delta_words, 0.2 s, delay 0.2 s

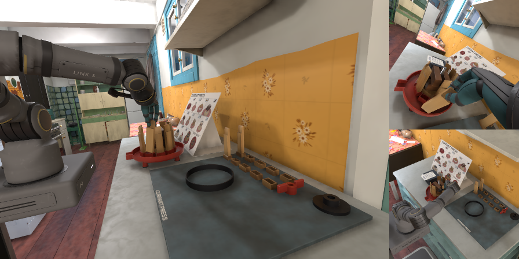R -164 98 652, -18 94 30, 32 -23 92, 4, tips 13 31 104, 18 47 105, 4 48 105. Base. Camera 282, -2 20 98, 100 8 0

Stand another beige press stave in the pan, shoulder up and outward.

R left 9 down 2 away 22 close 4t502510497i499493498m500496499 B500500500
